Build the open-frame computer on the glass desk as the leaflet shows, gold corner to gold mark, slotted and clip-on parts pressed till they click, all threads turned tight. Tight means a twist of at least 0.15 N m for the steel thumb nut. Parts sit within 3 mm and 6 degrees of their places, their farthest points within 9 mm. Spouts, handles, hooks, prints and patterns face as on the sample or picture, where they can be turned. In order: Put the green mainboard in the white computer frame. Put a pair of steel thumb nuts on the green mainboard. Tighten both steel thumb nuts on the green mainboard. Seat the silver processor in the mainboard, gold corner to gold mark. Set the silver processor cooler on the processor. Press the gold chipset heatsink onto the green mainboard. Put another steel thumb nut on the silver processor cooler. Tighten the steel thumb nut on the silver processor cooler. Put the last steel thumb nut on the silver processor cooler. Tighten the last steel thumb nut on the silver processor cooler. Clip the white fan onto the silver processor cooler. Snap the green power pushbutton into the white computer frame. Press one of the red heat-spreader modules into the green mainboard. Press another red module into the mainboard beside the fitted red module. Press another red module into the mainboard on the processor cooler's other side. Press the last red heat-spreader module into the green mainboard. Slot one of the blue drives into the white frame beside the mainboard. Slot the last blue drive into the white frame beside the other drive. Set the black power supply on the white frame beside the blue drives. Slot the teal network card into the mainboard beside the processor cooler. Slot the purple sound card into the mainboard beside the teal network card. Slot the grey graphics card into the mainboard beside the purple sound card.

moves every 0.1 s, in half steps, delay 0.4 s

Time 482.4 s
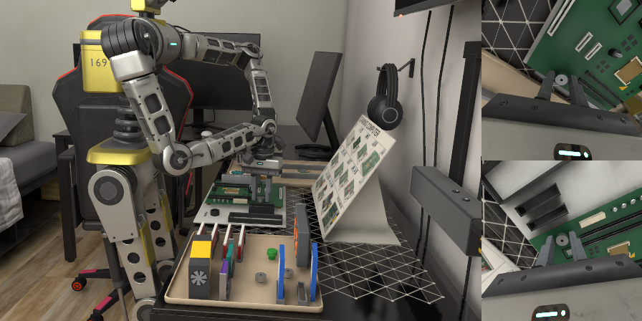C515 R520610560500600500405500531029e461570522 L524610605500600500406500465029e510510659

R500500502500410500500 L500500500500492500500
R500502500500392500500e533488452 L500500500500456500500
R500500500500392500500 L500500500500416500500
R500500500500394502500 L500500500502396500500
R500500500500394502500 L500500500500392500500
R500500500502392500500 L500502500500392500500
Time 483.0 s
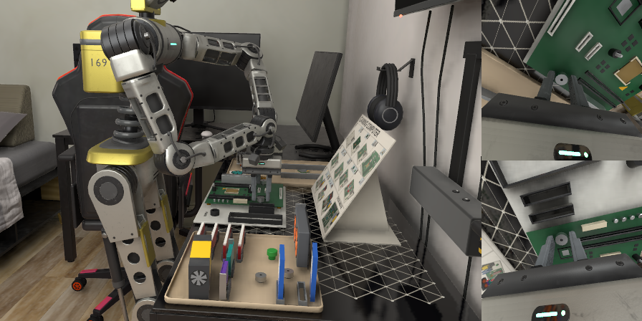C515 R520610561500600500400500499029e463569518 L524610605500600500407500462029e510510659

R500500500502392500500 L500502500500392500500
R500500500500392500500e536474468 L500500500500392500500e493512508
R500500500500394500500 L500500500500392500500
R500500500500394500500 L500500500500392500500
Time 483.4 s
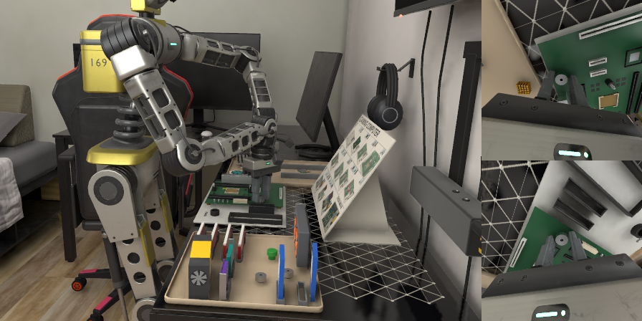C515 R520610561500600499431500428029e471566509 L524610605500600500453500412029e508513661

R500500500500392500500 L500500500500392500500
R502500500500392500500 L500500500500392500500
R500500500500392502500 L500500500500392500500e491514507
R500500500500392502500 L500500500498392500500
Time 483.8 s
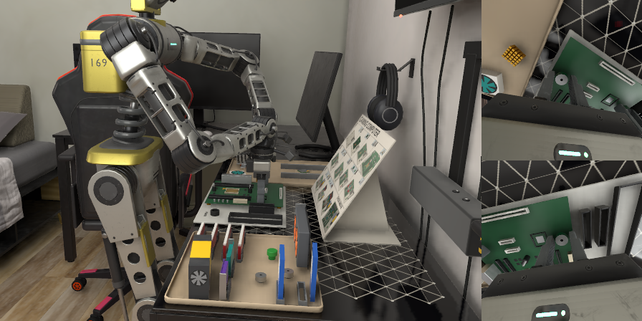C515 R520610560500600500504500400029e477561502 L524610605500600500531500405029e506517663

R500500500500394500500 L500500500500394500500
R500500502500394500500 L500500500500392500500
R500500502500392500500 L500500500500392500500
R500500500500392500500 L500502500500392500500e492514503
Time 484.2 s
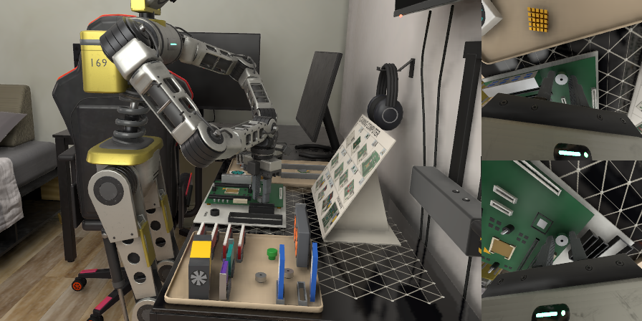C515 R520610561500600500575500434029e483555498 L524610605500600500590500456029e504520664

R500500500500392500500 L500500500500392500500
R502500500500392500500 L500500498500392500500
R500498500500392500500 L500500500500392500500
R500500500500392500500e522468496 L500500500500392500500
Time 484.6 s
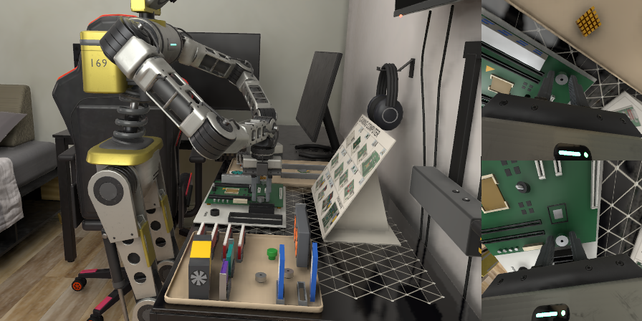C515 R520611561500600500600500507029e489549496 L524610605500600500594500534029e502525666

R500500500500392500500 L500500500500392500500
R500500500500394502500 L500502500500392500500e490514501
R500500502500392502500 L500502500500392500500
R500500502502392500500 L500500500500394500500
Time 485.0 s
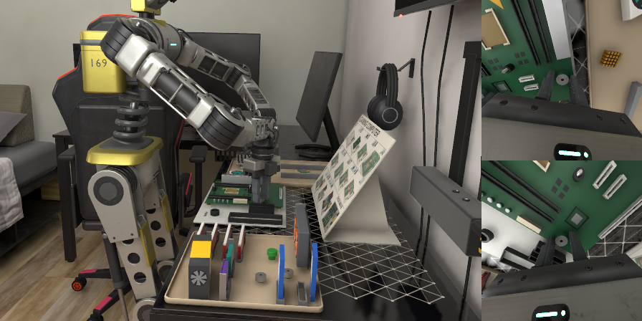C515 R520610561500600500564500577029e493544495 L524611605500600500541500591029e499528667

R500500500502392500500 L500500500500394500500
R500500498500392500500 L500500500500392500500
R500500500500400500471 L500500500500392500500e490516499
R500500502500438500500 L500500500500392502500
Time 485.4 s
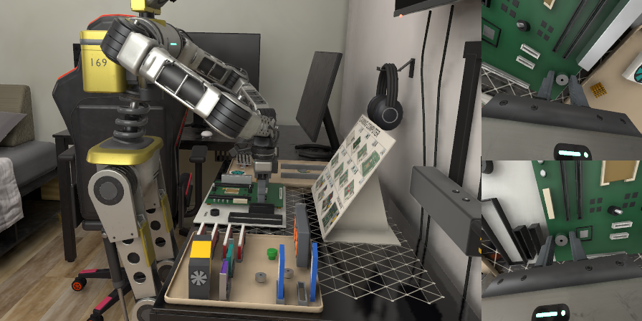C515 R520611561500600499490501599029e497537495 L524611605500600500463500593029e497532667

R500500500500476500500 L500500498500400500500
L500500500500436500500
L500500500500476500500
hold
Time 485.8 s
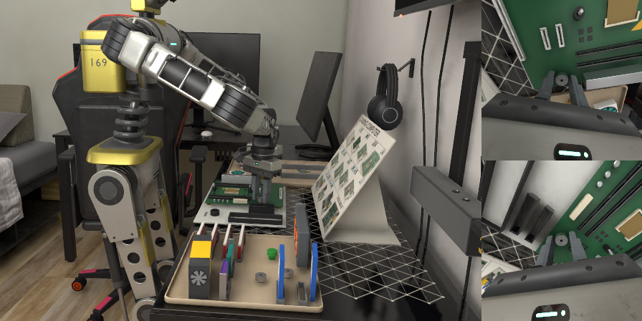C515 R520611561500600500423500563029e500533495 L524611605500600500408500539029e494536667

L500500500500500500471
hold
hold
hold
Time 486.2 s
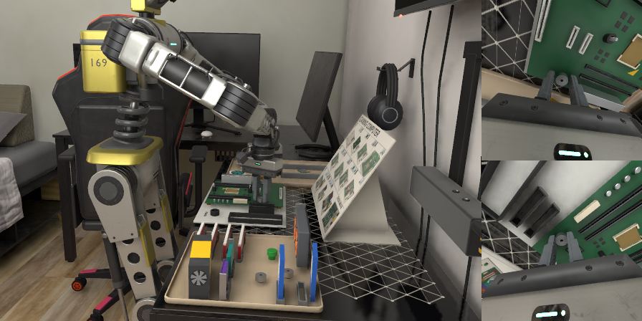C515 R520611561500600500416500555021e500532496 L524611605500600500400500491029e492539667

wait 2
L500500500500548500500
R500500502500508500500 L500500500500594500500
R500500502500546500500 L500500500500612500500e516476501
R500500502500588500500 L502500500500612500500
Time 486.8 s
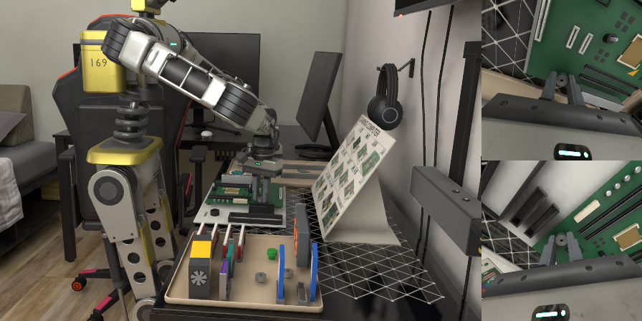C515 R520611561500600500416500555021e500532496 L524611605500600500400500491021e492539667

R500500502500610500500 L502500500500612500500
R498500502500614500500 L502500500500612500500
R498500502500614500500 L502500500500612500500
R498500502500614500500 L502500500500612500500e516476499
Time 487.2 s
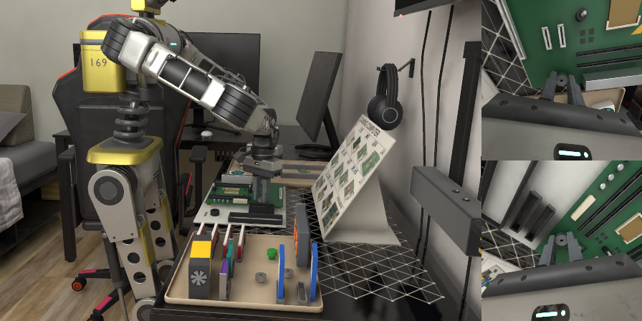C515 R520611561500600500431500572021e500533495 L524611605500600500415500553021e494536667

R498500502500614500500 L502500498498614500500
R498500502500614500500 L502500498498614500500
R498500504500614500500e484522503 L502500498498612500500
R500500504500614500500 L502500498498612500500
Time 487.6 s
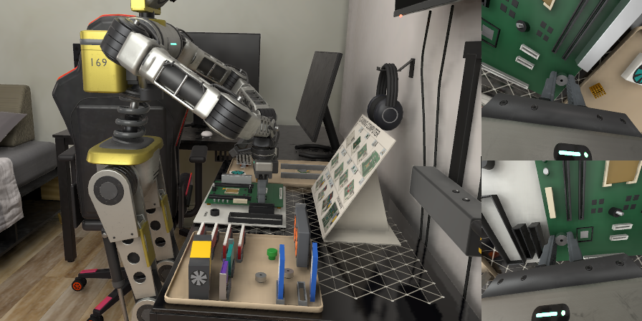C515 R520611561500600500507500600021e496538495 L524611605500600500482500598021e497532667

R500498504500614500500 L502500498498612500500
R500498504500614500500 L502500498498614500500e515478493
R500498504500614500500 L500500496498614500500
R500498504500614500500 L500500496500612500500
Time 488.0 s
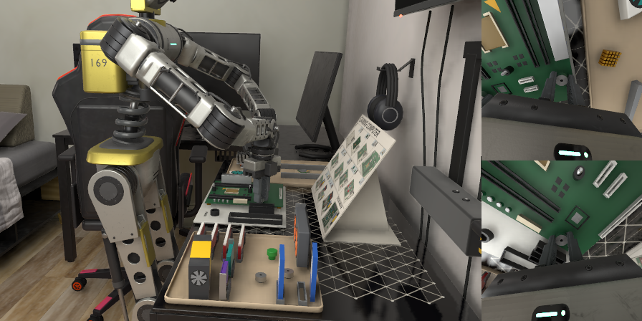C515 R520611560500600500579500562021e493544495 L524611605500600500561500579021e500527667

R500498504500614500500 L500500496500612500500
R500498504500614500500 L500500496500614500500
R500498504500614500500 L500500498500614500500
R502498504500614500500 L498500498500612500500e513478491
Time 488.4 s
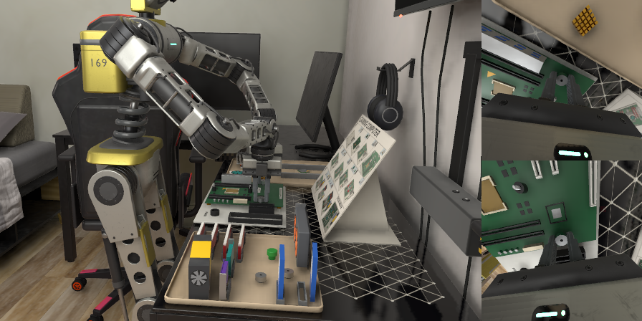C515 R520611560500600500599500483021e488550496 L524611605500600500600500508021e502523666

R502498504500614500500 L498500498500612500500
R502498502500614500500 L498500498500614500500
R502498502500614500500e472524524 L498500498500614500500
R502498502500614500500 L498500498500612500500
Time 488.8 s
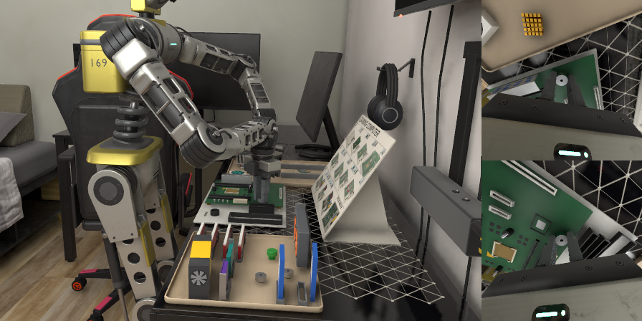C515 R520611560500600500554500416021e482556499 L524611605500600500573500431021e504520664

R502498502500614500500 L498500500500612500500
R502498502500614500500 L498500500500614500500
R502498502500614500500 L498500500500614500500e511478487
R502498502500616500500 L498500500500608500500
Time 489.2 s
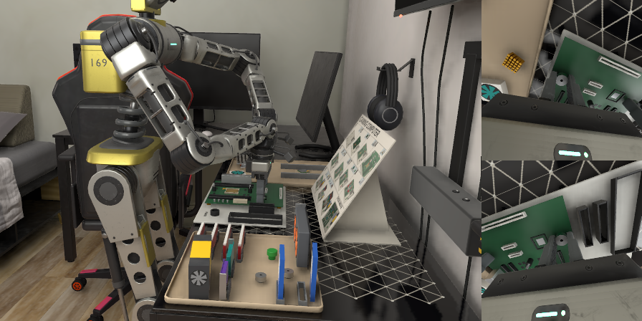C515 R520611561500600500474500404021e476562504 L525611605500600500498500400021e507516662

R500498502500616500500e469516540 L498500502500582500500
R500498502500610500500 L498500502500554500510
R500498500500584500500 L500498502500528500508
R500498500500556500510 L502498500
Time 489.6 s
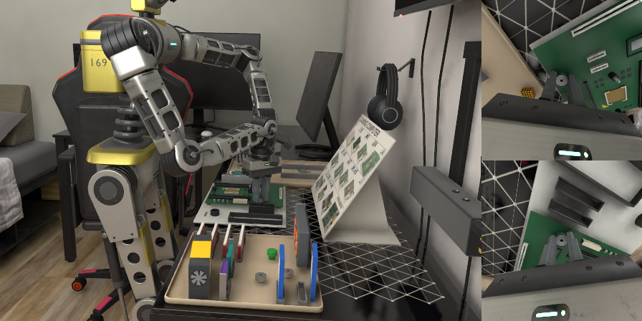C515 R520611561500600500411500455021e469567511 L524611605500600500424500435021e509512660

R500498500500528500508
R500500500500510500500
hold
R500500500 L500500500
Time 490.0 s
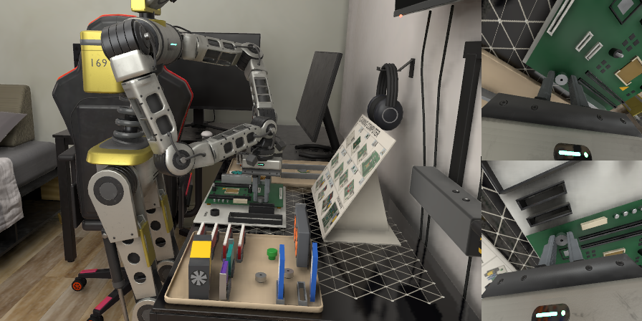C515 R520611561500600500403500522022e462570519 L524611605500600500406500465029e510510659

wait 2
R500500500500456500500
R500500500500410500500e527490460 L500500500500492500500
R500500498500392500500 L500500500500456500500
R500500500500394500500 L500500500500416500500
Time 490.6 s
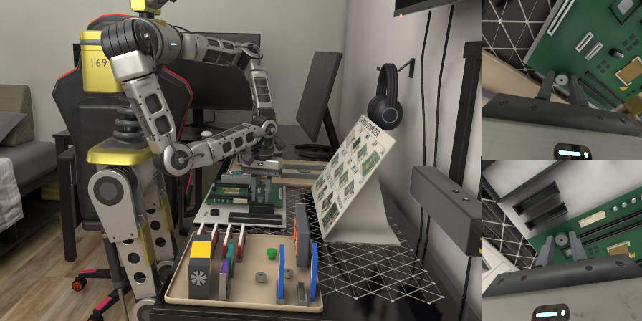C515 R520611561500600500405500530029e461570521 L524611605500600500407500464029e510510659

R500500500500394500500 L500500500500396500500
R500500500500392500500e535480458 L500500500500392500500
R500500500500392500500 L500500500500392500500
R500500500500392502500 L500500500500392500500e493512508
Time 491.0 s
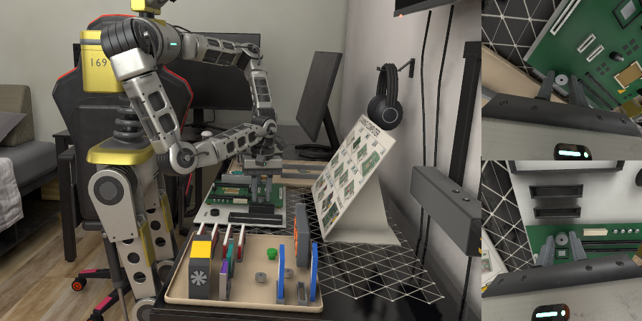C515 R520611561500600500402500479029e466568515 L524611605500600500412500452029e510510659

R500500500500392502500 L500500500500392502500
R500500498502394500500 L500500498500392500500
R500500500502394500500 L500502500500392500500
R500500500500392500500 L500500500500392500500
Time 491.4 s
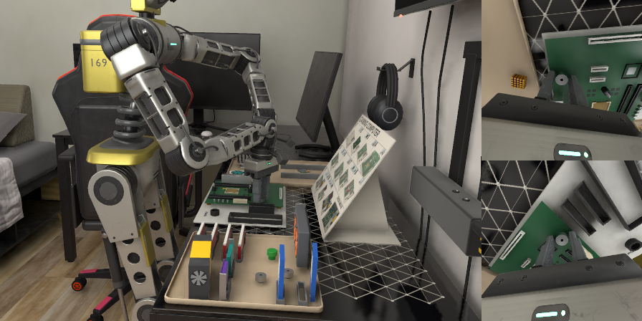C515 R520611561501600500447500415029e473564507 L524611605500600500472500404029e508514662

R500500500500392500500 L500500500500392500500
R500500500500392500500 L500500498500392500500e492514505
R500498500500392500500 L500500500500392500500
R500500500500394500500 L500500500500392500500
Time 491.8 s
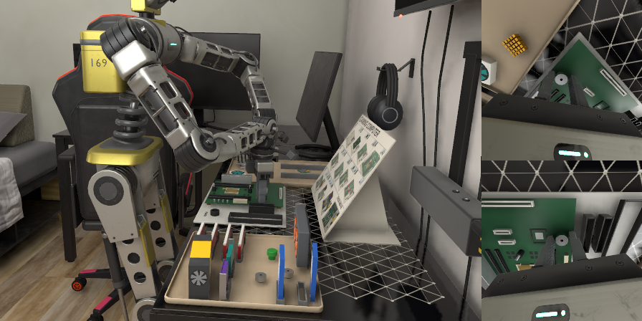C515 R520611561500600500524500403029e479559501 L524611605500600500549500413029e506518663

R500500500500394500500 L500502500500392500500
R500500500500392500500 L500500500500394500500
R500500500500392500500 L500500500500394500500e492514505
R500500500500392500500e527468492 L500500500500392500500
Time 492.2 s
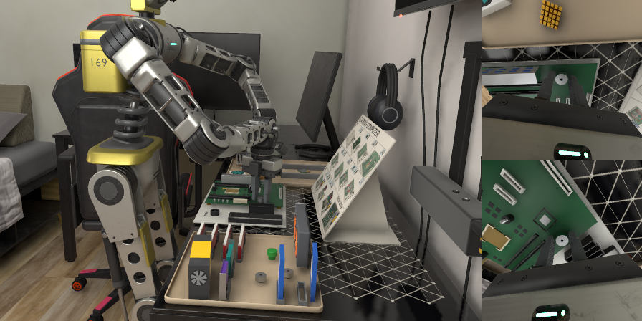C515 R520611561500600500587500450029e485553498 L524611605500600500597500475029e504521665

R500498500500392500500 L500500500500392500500
R500498500500392500500 L500500500500392500500
R500500500500392500500 L500500500500392500500
R502500498500394500500 L500500500500392500500
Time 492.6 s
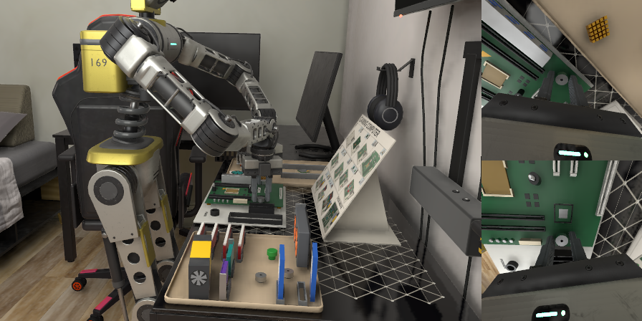C515 R520611561500600500596500527029e490548496 L524611605500600500586500551029e501525666

R500500500500394500500 L500502500500392500500e490514501
R500500500500392500500 L500502500500392500500
R500500500500392500500 L502500500500392500500
R500500500500392500500 L500500500500392502500
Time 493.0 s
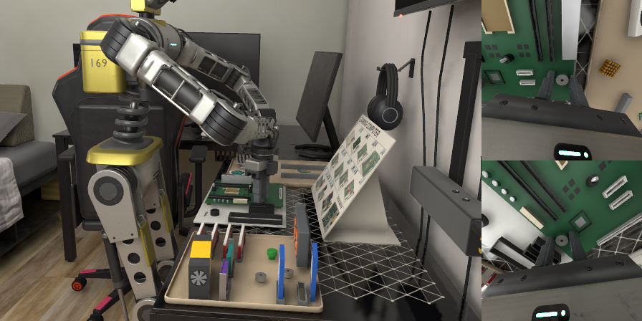C515 R520611561500600500547500588029e495541495 L524611605500600500523500597029e499529667

R500498502500392500500 L500500500500392500500
R500498500500400500471 L500500500502392500500
R500500500500436500500 L500500498500392500500e492516497
L500500500500400500500
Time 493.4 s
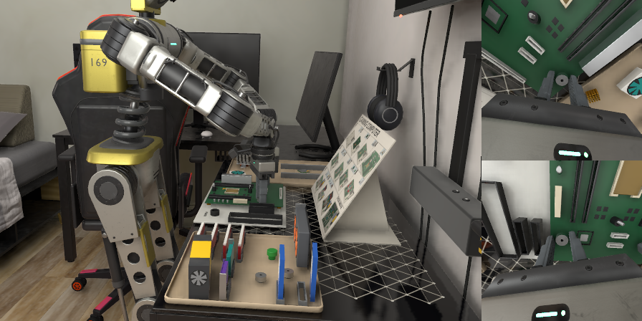C515 R520611560500600500470500596029e498536495 L524611605500600500446500584029e496533667

L500500500500438500500
L500500500500476500500
hold
L500500500500500500471
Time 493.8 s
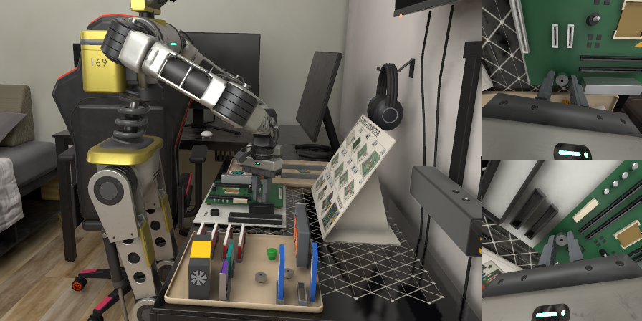C515 R520610561500600500417500556021e500532495 L524611605500600500402500519029e493537667

hold
hold
hold
hold
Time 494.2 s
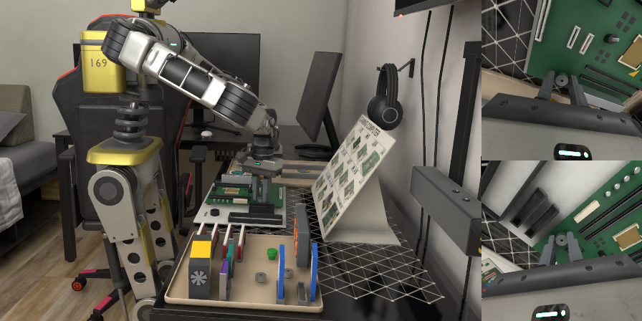C515 R520610561500600500417500555021e500532495 L524611605500600500400500491029e492539667

hold
L500500500500546500500
R500500500500506500500 L500500500500590500500
R500500500500544500500 L500500500500606500500
R500500500500586500500 L502500500500608500500
R500500500500606500500 L502500500500608500500e516476499
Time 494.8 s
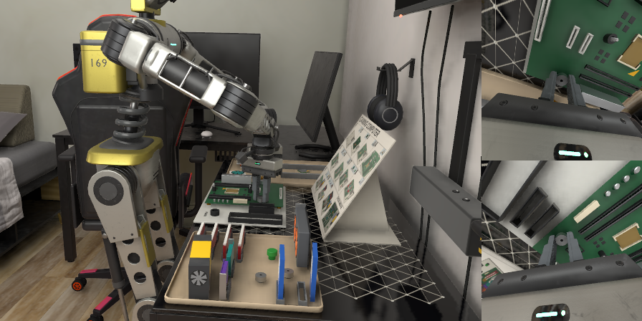C515 R520610561500600500417500556021e500532495 L524611605500600500400500494021e492539667

R500500500500608500500 L502500500500608500500
R500500500500608500500 L502500500500608500500
R500500500500610500500 L502500500500608500500
R500500500500610500500e486520499 L502500500500608500500
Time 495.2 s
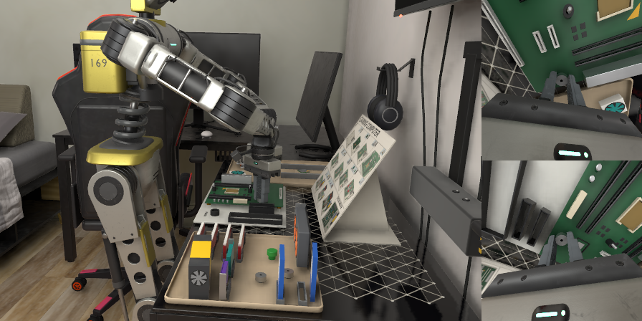C515 R520610561500600500447500585021e499534495 L524611605500600500426500567021e495535667

R500500500500610500500 L502500498500608500500
R500500500500610500500 L502500498500608500500e517478493
R500500500500610500500 L502500498500610500500
R500500500500608500500 L502500498498610500500
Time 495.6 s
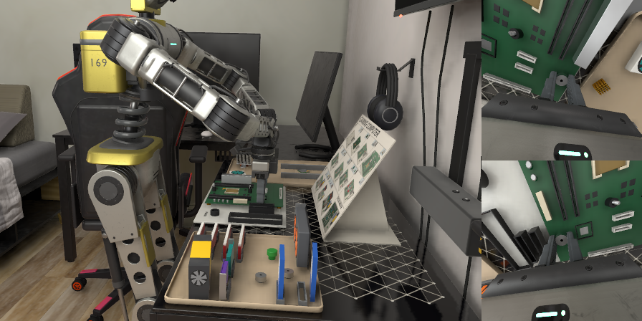C515 R520610561500600500525500597021e496539495 L524611605500600500496500600021e497531667

R500500500500608500500 L502500498498608500500
R500500500500610500500 L502500498500608500500
R500500500500610500500 L500500496498608500500e515478491
R500500500500610500500 L500500496498608500500
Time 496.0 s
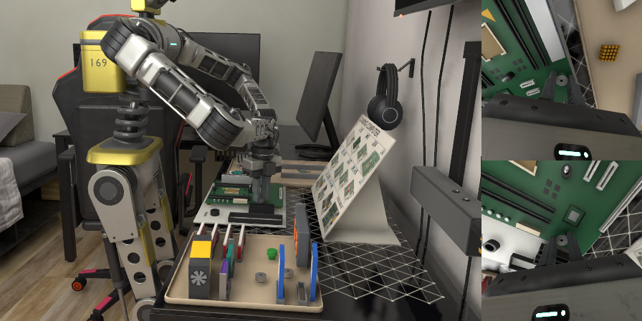C515 R520611561500600500587500548021e492545495 L524611605500600500570500572021e500527666

R500500500500608500500 L500500496498608500500
R500500500500608500500 L500500496498608500500
R500500500500610500500e477524512 L500500498500608500500
R500500500500610500500 L498500498500610500500
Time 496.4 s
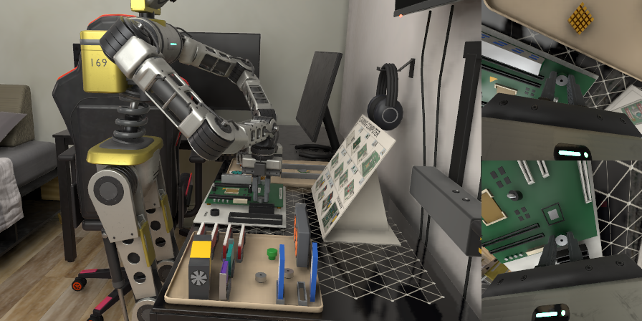C515 R520611561500600500595500470021e487551497 L524611605500600500600500500021e503523665

R500500500500608500500 L498500498500602500500
R500500500500608500500 L498500498500564500500
R500500500500602500500 L498500498500524500500
R500500500500564500500
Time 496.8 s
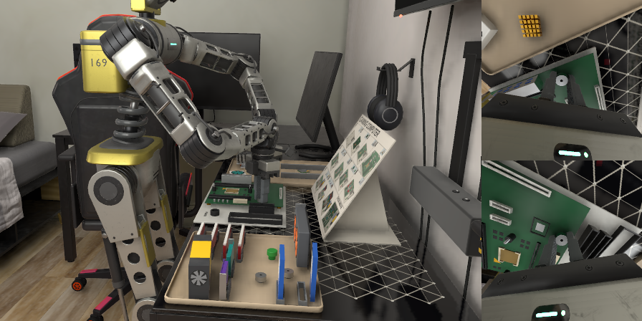C515 R520611561500600500544500410021e482556499 L524611605500600500570500428021e505519664

R500500500500524500500
hold
hold
L498500498500536500500
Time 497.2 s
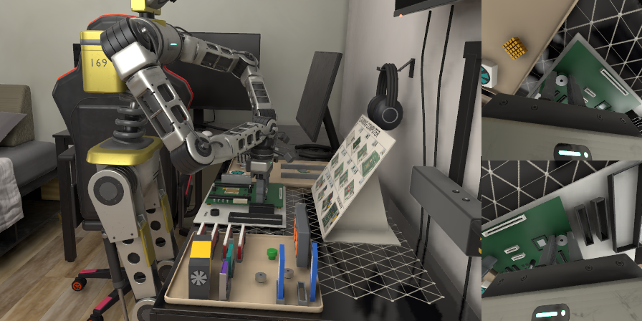C515 R520611561500600500471500404021e476562504 L524611605500600500537500407021e506517663

L498500498500574500500e509484493
L498500498500590500500
R500500500500506500500 L498500500500592502500
R500500500500536500500 L498500500500592502500
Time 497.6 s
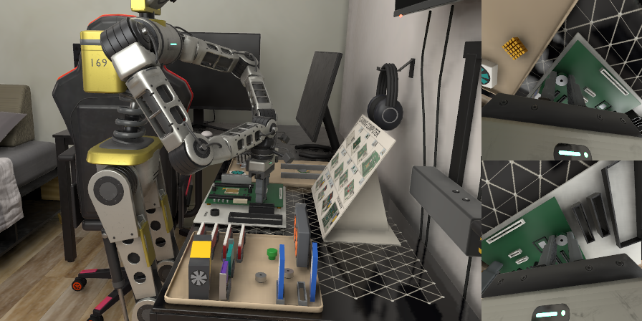C515 R520611561500600500466500406021e475563505 L524611605500600500534500406021e506517663

R500500500500568500500 L498500500500590500500
R500500500500584500500e478514523 L498500500500590500500
R500500500500588500500 L498500500500586500500
R500500500500588500500 L498500500500554500500
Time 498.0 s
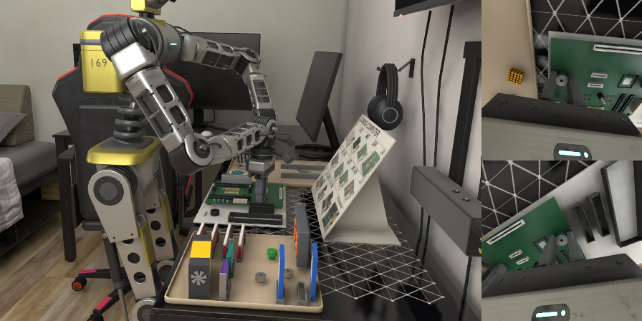C515 R520611561500600500462500407021e475563505 L525611605500600500469500405021e508514661

R500500500500588500500 L498500502500520500500
R500500500500588500500
R500500500500582500500e480510529
R500500500500552500500
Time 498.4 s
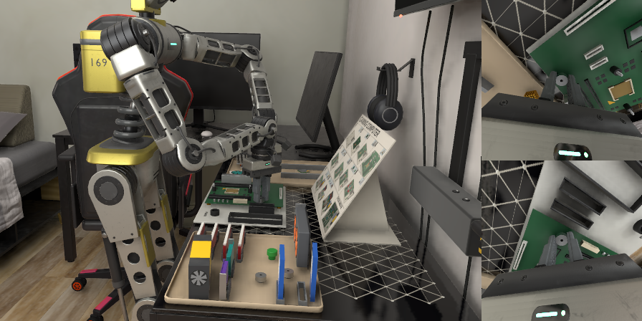C515 R520611561500600500415500447021e470566509 L524611605500600500419500441021e509512660

hold
hold
hold
R500500500500516500500 L498500502500514500500
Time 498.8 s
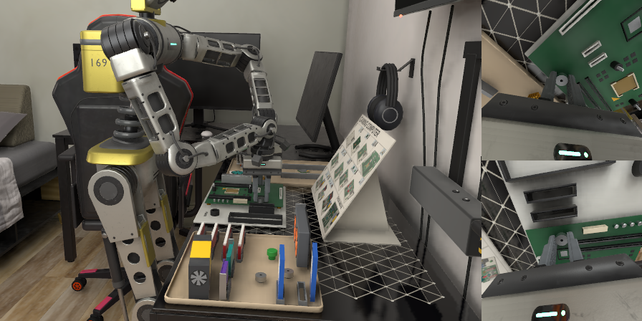C515 R520611561500600500400500505021e464569516 L524611605500600500417500445021e509511659

R500500500500530500500 L498500502500528500500
R500500500500532500500 L498500502500530500500
R500500500500524500510 L500500502500524500510
R500500500500514500508 L500500502500514500508
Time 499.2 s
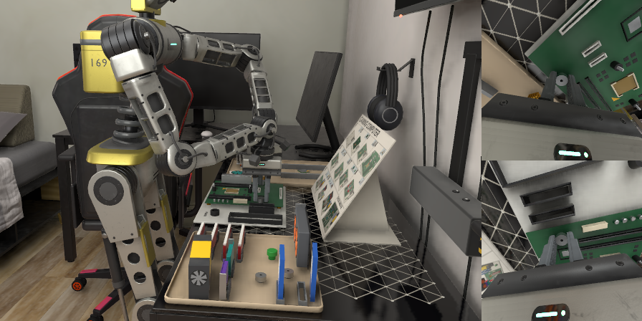C515 R520611561500600500400500509021e464569517 L524611605500600500416500446021e509511659

L500500500500504500500
L500500500
hold
hold
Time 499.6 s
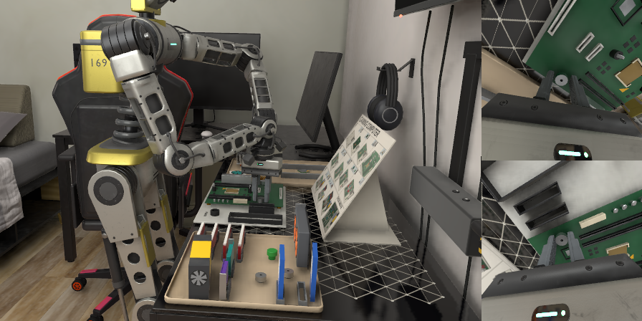C515 R520611560500600500404500529030e462570520 L524611605500600500407500464031e510511659

R500500500500454500500
R500500500500408500500 L500500500500492500500e502496496
R502500498500388500500 L500500500500454500500
R500500500500388500500e537482453 L502500500500412500500
R500500500500388500500 L500500502500392500500
